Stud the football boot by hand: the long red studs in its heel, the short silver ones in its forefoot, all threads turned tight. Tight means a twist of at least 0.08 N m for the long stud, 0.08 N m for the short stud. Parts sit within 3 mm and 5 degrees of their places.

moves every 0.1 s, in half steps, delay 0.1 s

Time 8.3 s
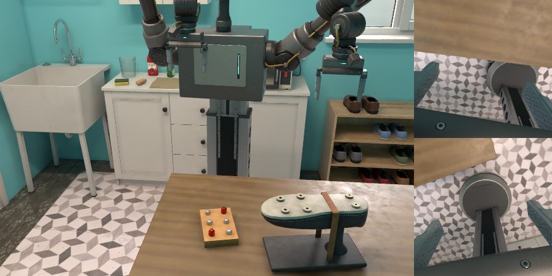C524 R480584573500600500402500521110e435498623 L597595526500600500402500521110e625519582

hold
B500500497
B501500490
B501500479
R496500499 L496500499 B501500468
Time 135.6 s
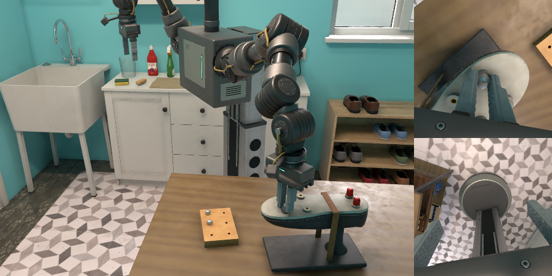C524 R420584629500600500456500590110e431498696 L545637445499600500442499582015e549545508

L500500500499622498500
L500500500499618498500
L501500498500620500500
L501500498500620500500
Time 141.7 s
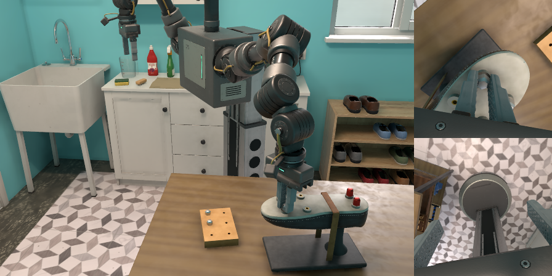C524 R420584629500600500456500590110e431498696 L545637445500600500439500579015e551546508

L500500500500608500500
L500500500501620498500
L500500500498620499500
L501500498500620500500
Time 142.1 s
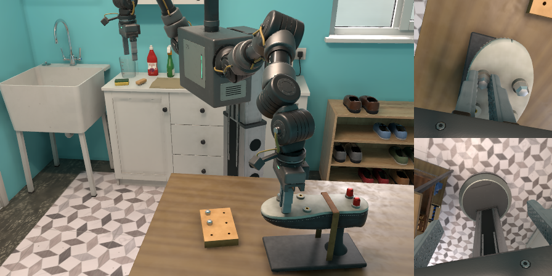C524 R420584630500600500456500590110e431498696 L545637445500600500503500600015e546542509

L501500498500622500500
L501500498498620499500
L501500498498620499500
L501500498498618499500
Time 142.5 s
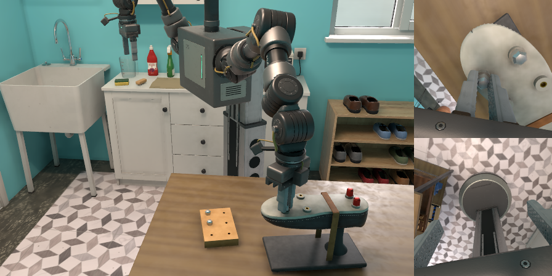C524 R420584630500600500456500590110e431498696 L545637445500600501580500560015e541540509

L501500498498620499500e466498495
L499500496500618500500
L499500498500620500500
L499500498498622501500
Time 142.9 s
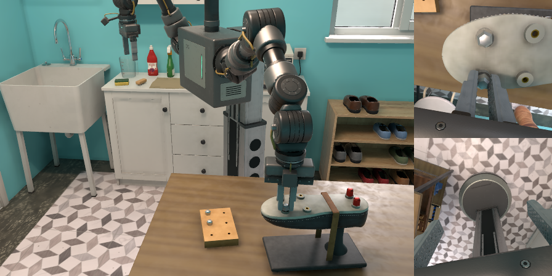C524 R420584630500600500456500590110e431498696 L546637445500600501599500488015e535539508

L499500498499618502500
L497500497500620500500
L497500497500620500500
L497500497499620502500
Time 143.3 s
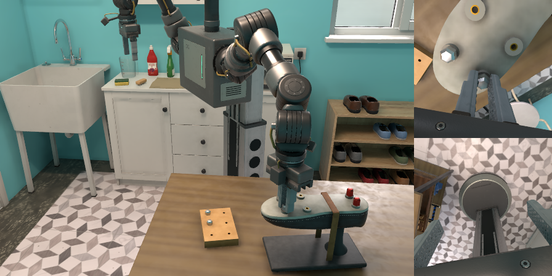C524 R420584629500600500455500590110e431498696 L546637445500600500543500410015e529541507

L496500499499622502500
L496500499499618502500
L496500499500620500500
L496500501500620500500
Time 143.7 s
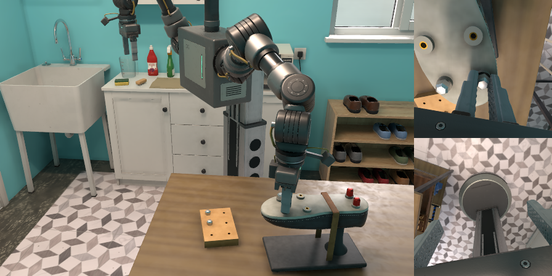C524 R420584629500600500455500590110e431498696 L546637445500600500457500410015e525545505

L498500501500620500500e483532487
L498500501500620500500
L498500501500592500500
L498500501500546500500
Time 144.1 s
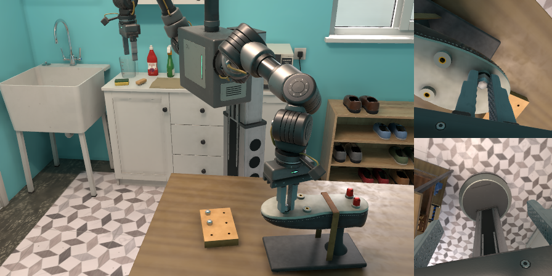C524 R420584629500600500456500590110e431498696 L546637445500600500403500477015e521551503

hold
hold
hold
L498500501502500501510
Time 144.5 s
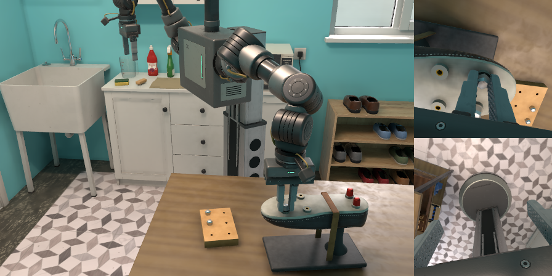C524 R420584629500600500456500590110e431498696 L546637445500600500400500498015e520553502

L498500501502498501509
hold
hold
L502500501500474500500
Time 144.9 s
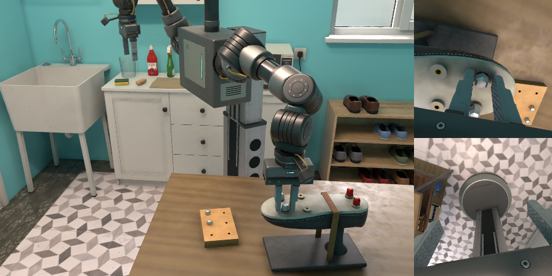C524 R420584629500600500456500590110e431498696 L545638445500600501400500497024e521553502

L502500501498428499500
L502498501498394499500
L500498500500384500500
L499498502500382500500
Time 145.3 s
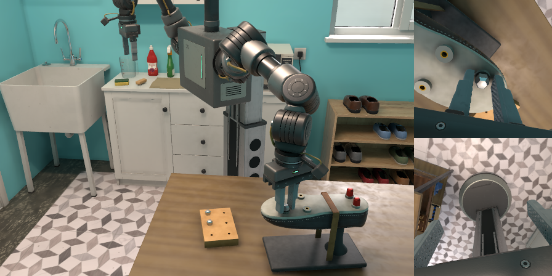C524 R420584629500600500456500590110e431498696 L545637445500600500417500444024e522549503

L499500502500382500500
L500498500500382500500
L500498500500384500500
L500500500500382500500
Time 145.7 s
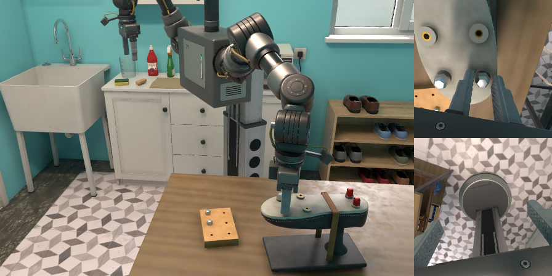C524 R420584629500600500456500590110e431498696 L545637445500600500478500402024e526544506

L500500500498384499500e514486508
L500500500499384498500
L500498500501382498500
L500498500500382500500
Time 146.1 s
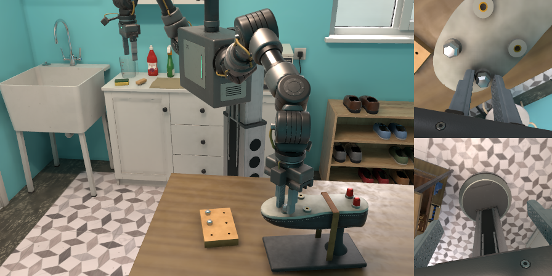C524 R420584629500600500456500590110e431498696 L545638445500600500569500428024e530541507

L500500500500382500500
L499500502500382500500
L499500502500384500500
L500500500500382500500
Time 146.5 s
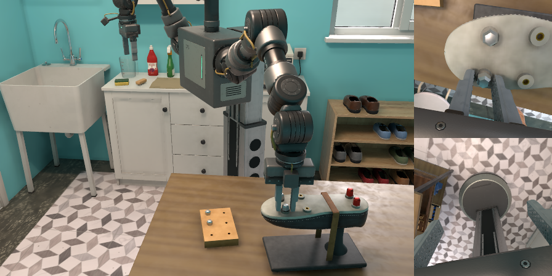C524 R420584629500600500456500590110e431498696 L545638445499600500600500507024e537539509

L500498500501384498500
L500498500501382498500e516504501
L502500501500384500500
L502500501500384500500
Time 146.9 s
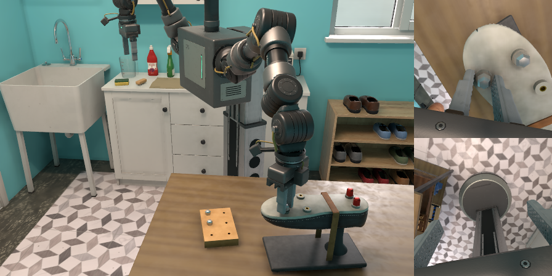C524 R420584629500600500456500590110e431498696 L545637445500600500559500581024e542540509

L500500500500382500500
L500498500500382500500
L500500500500382500500
L499500502502408501486
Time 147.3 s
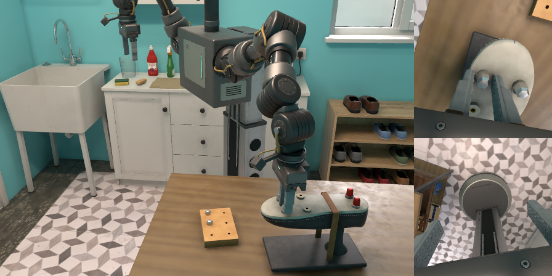C524 R420584629500600500456500590110e431498696 L546637445500600499476500597024e548543509

L499500502502456499500
hold
hold
L500500500500528500500
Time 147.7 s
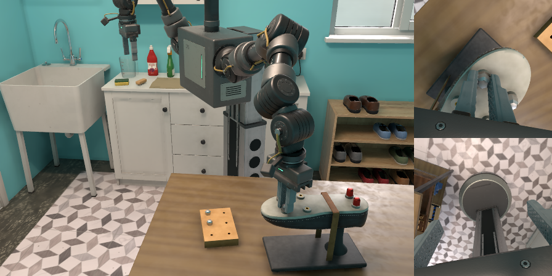C524 R420584629500600500456500590110e431498696 L546637445500600500447500585015e549545508

L500500500500574500495
L500500500500608500504e476476506
L500500500500620500500
L500500500500620500500
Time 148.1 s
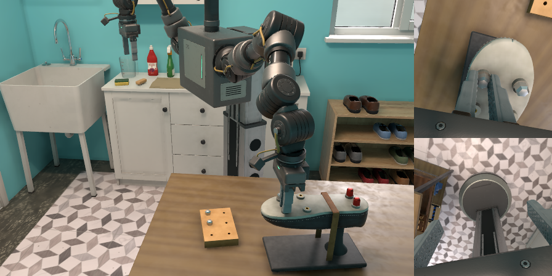C524 R420584630500600500456500590110e431498696 L545637445500600500491500600015e547543509

L500500500500620500500
L501500498500622500500
L501500498500620500500
L499500498500620500500
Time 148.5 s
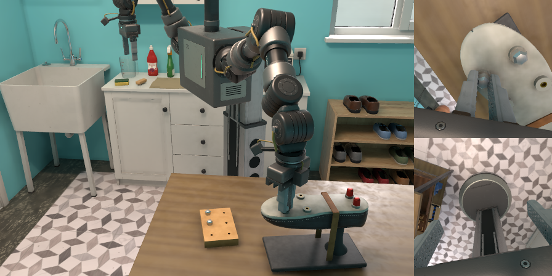C524 R420584630500600500456500590110e431498696 L546638445500600500579500561015e541540509

L499500498500620500500
L499500498499618502500
L499500498499618502500
L499500498498620499500
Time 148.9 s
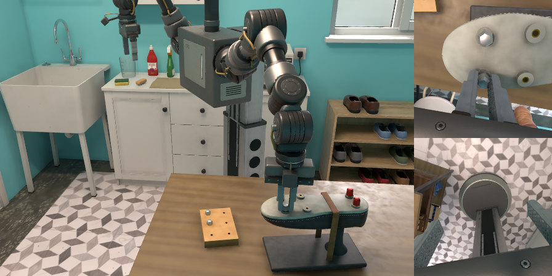C524 R420584629500600500455500590110e431498696 L546638445500600501597500477015e536539509

L499500498498620499500e467510493
L499500498500620500500
L499500498500620500500
L498500499499620502500
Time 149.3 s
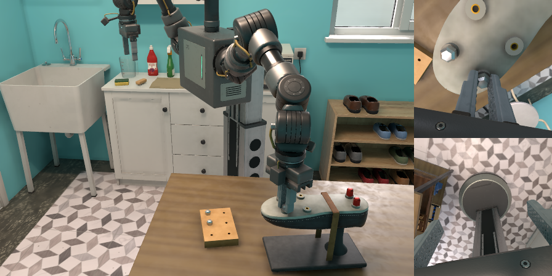C524 R420584629500600500455500590110e431498696 L546638445500600500543500410015e530541507

L498500499499620502500
L498500499500618500500
L498500499500620500500
L498500499500620500500
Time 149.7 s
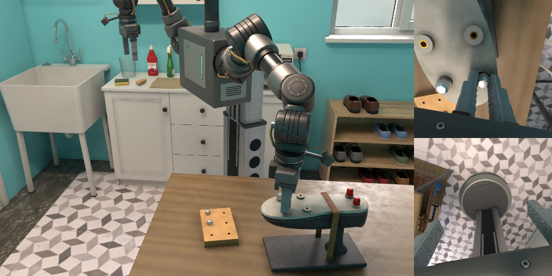C524 R420584629500600500456500590110e431498696 L546638445500600500458500409015e525545505

L498500499500622500500
L498500499500620500500
L498500499500618500500
L498500499500592500500
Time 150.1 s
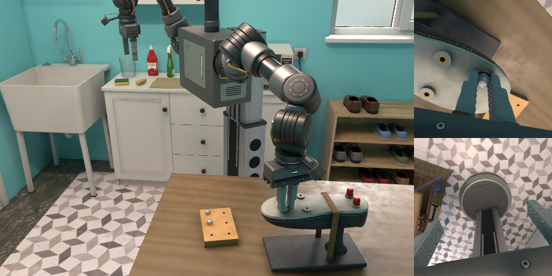C524 R420584629500600500456500590110e431498696 L546638445500600500406500466015e522550503

L498500499500544500500
L498500499500512500500
hold
hold
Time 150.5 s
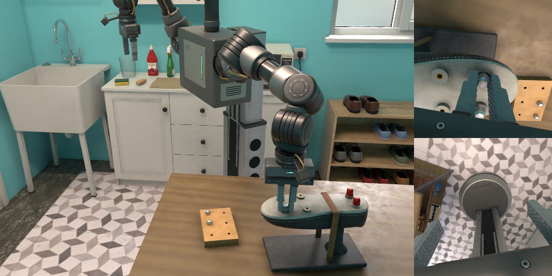C524 R420584629500600500456500590110e431498696 L546638445500600500400500509015e521553502

L498500499500498500510
L498500499500498500509
hold
L502500501
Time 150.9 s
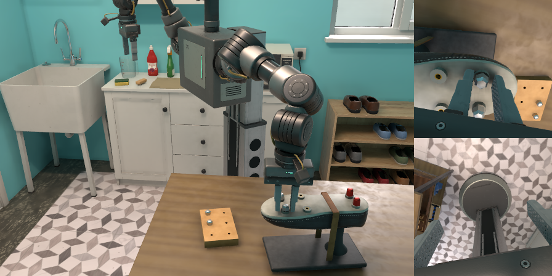C524 R420584629500600500456500590110e431498696 L545638445500600501400500508024e521553502

L502500501498474499500e496500499
L502500501498430499500
L500498500500398500500
L499498502500386500500
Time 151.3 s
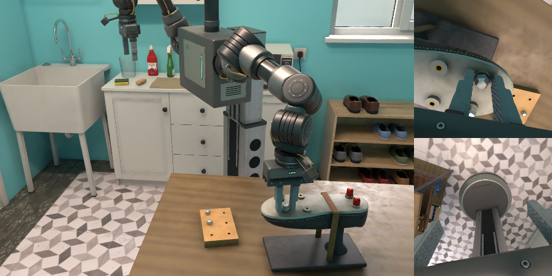C524 R420584629500600500456500590110e431498696 L545638445500600500403500475024e521552502

L501498502500388500500
L499500502500386500500
L500500500500388500500
L500500500500388500500
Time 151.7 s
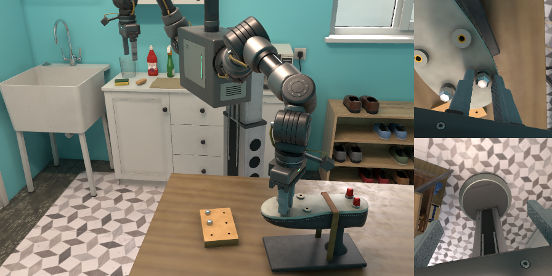C524 R420584629500600500456500590110e431498696 L545638445500600500454500411024e524546504

L500498500500386500500
L499498502500386500500
L500498500498388499500
L500500500501388498500
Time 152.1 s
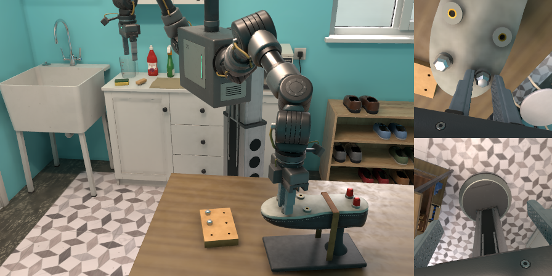C524 R420584629500600500456500590110e431498696 L545638445499600500525501403024e529542507

L500500500501388498500
L500500500500388500500
L500498500500388500500e517494505
L499498502500388500500
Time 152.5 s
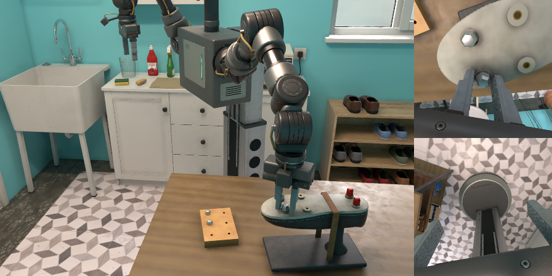C524 R420584629500600500456500590110e431498696 L545638445499600500593501464024e534540508

L500500500501386498500
L499500502500388500500
L500500500500388500500
L500500500501388498500
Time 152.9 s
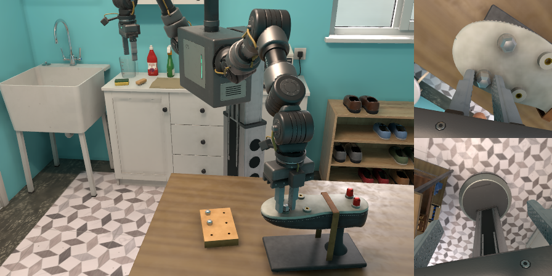C524 R420584629500600500456500590110e431498696 L545638445499600500589501545024e539539509

L500500500501414498486
L500498500500458500500
L500498500500488500500
hold
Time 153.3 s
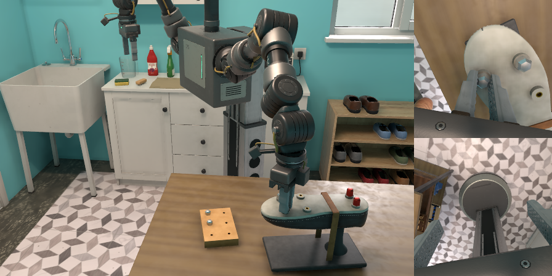C524 R420584629500600500456500590110e431498696 L546638445500600500556500583015e543540509

hold
L498498499500502500495
L498500499500526500504
L498500499498568499500
L498500499498600499500
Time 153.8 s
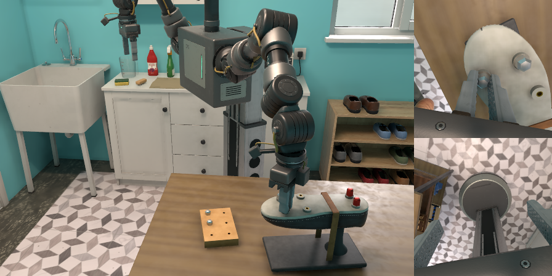C524 R420584629500600500455500590110e431498696 L546638445500600501562500579015e542540509

L498500499500610500500
L498500499500612500500
L498500499500610500500
L500500500500612500500
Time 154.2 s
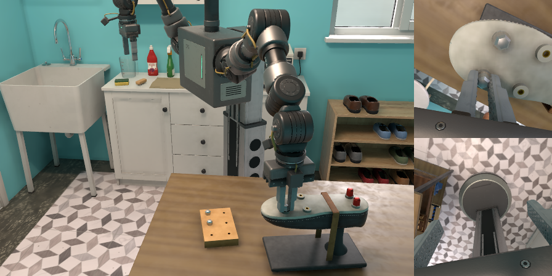C524 R420584629500600500455500590110e431498696 L546638445500600500599500513015e538539509

L498500499500610500500e469506493
L498500499500610500500
L498500499500610500500
L498500499500610500500
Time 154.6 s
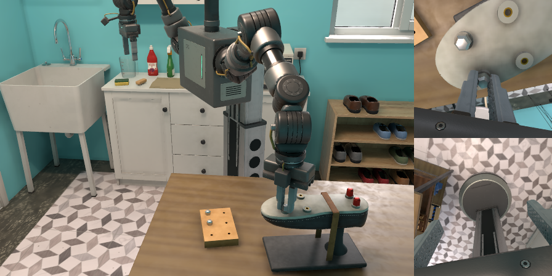C524 R420584629500600500456500590110e431498696 L546638445500600500576500436015e532540508

L498500499500610500500
L498500499500610500500
L498500499500610500500
L498500499500610500500
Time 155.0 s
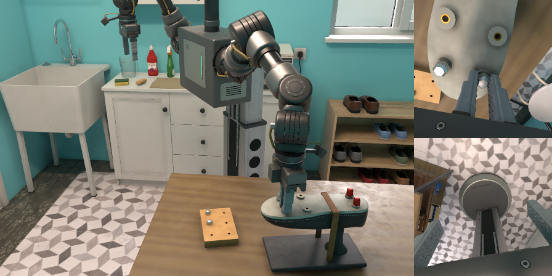C524 R420584629500600500456500590110e431498696 L546638445500600500515500401015e527543506

L498500499500612500500
L498500499500610500500
L498500499500606500500
L498500499500594500500e491530487
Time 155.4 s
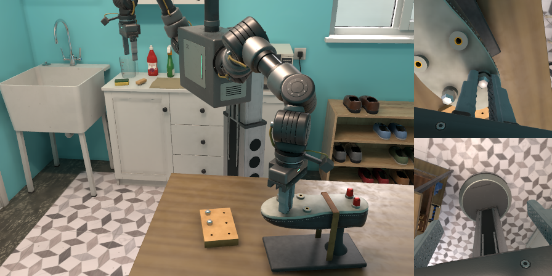C524 R420584629500600500456500590110e431498696 L546638445500600500438500422015e523547504

L498500499502574501500
L498500499500546500500
hold
L498500499500506500500
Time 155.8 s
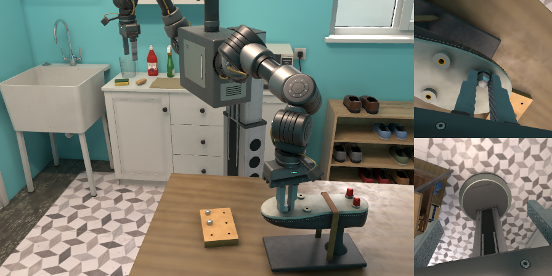C524 R420584629500600500456500590110e431498696 L546638445500600501404500471016e521552502

hold
hold
L498500499499500502514
hold
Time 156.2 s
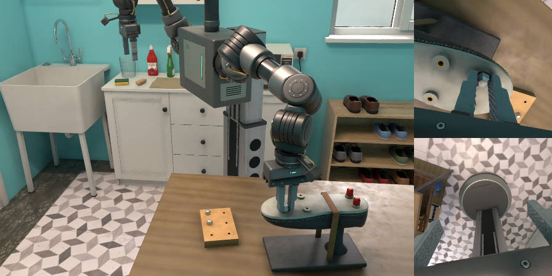C524 R420584629500600500456500590110e431498696 L546638445500600500403501477016e521552502

hold
hold
L502492501500486500500
L502480501500464500500
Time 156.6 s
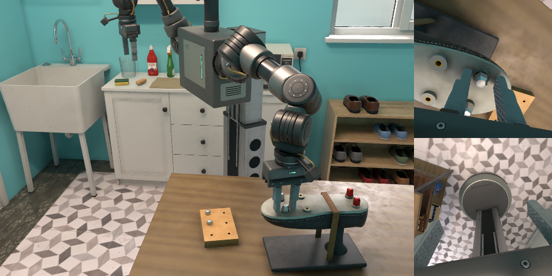C524 R420584629500600500456500590110e431498696 L545638445500600500403500477030e521552502

L502466501500438500500
L500454500500416500500
L487444509501400498500
L468436524501390498500
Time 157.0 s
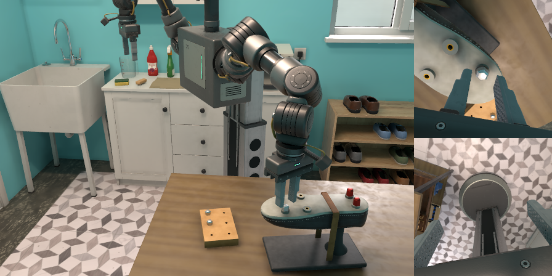C524 R420584629500600500456500590110e431498696 L545633445499600500416500446030e524545505

L445456541500388500500
L425496553500386500500
L417528558501392498500
L422538555501400498500e442474527
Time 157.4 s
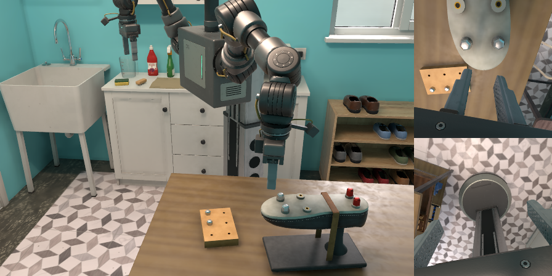C524 R420584630500600500456500590110e431498696 L535624453499600500491500400030e517531514

L427540552500402500500e471470527
L424540555500396500500e507466527
L418542562500390500500e539470517
L418548562500386500500e565490500
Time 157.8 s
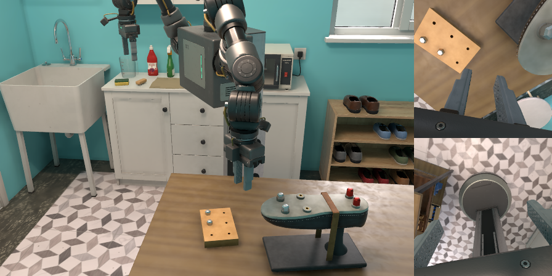C524 R420584629500600500456500590110e431498696 L518633464500600500562500421030e511524520

L422558557500386500500e584522474
L436574544500388500500e578558451
L454586531500392500500e542572447
L474586518501404498500
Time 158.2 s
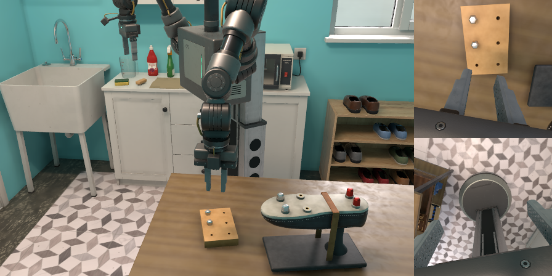C524 R420584630500600500456500590110e431498696 L502645477499600500600501494030e526528515

L487574511501420498500
L494556507500440500500
L499538504499460502500
L502520501499478502500
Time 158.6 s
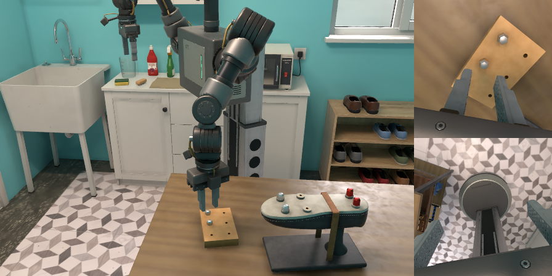C524 R420584629500600500456500590110e431498696 L498660479501600500588499548030e528542507

hold
L500500500
hold
hold
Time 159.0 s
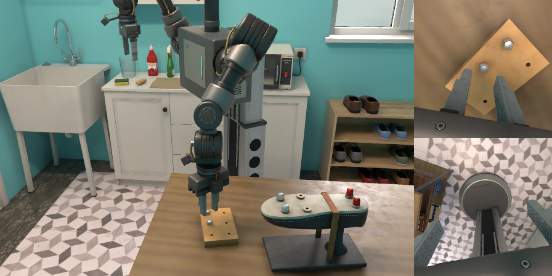C524 R420584629500600500456500590110e431498696 L498664479500600500580500559030e529544505

L500502500
L502516501
L502530501
L502536501
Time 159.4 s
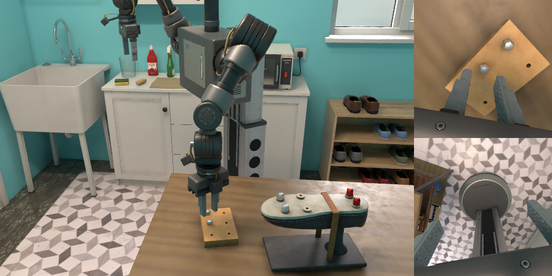C524 R420584629500600500456500590110e431498696 L498665479500600500581500559030e528545505

L500538500
L499530502
L499520502
L502510501
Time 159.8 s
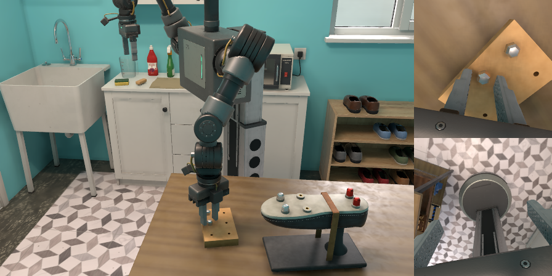C524 R420584629500600500456500590110e431498696 L498673479500600500581500559030e527551503

hold
hold
L498500499500500500480
hold
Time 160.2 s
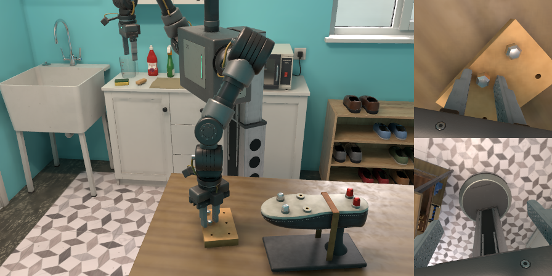C524 R420584629500600500456500590110e431498696 L499674479500600500581500559030e527552502

hold
L499498502
hold
hold
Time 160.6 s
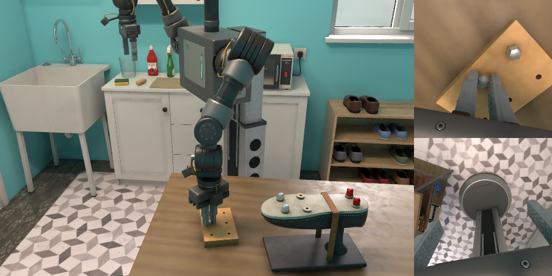C524 R420584629500600500456500590110e431498696 L498674479500600500581500559015e527552502

L500500500500500500495
L500500500500500500504
hold
L500498500500498500500
L500488500500478500500
L500476500500452500500
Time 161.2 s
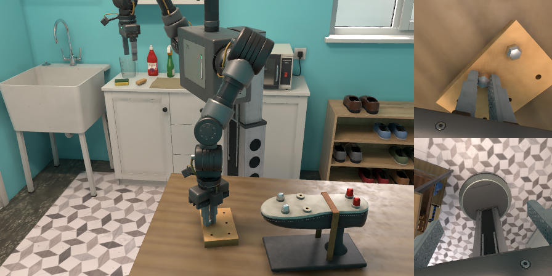C524 R420584629500600500456500590110e431498696 L498674479500600500579500561015e527552502

L499460502500426500500e523480508
L502444501501408498500
L504414501501404498500
L509392498500408500500
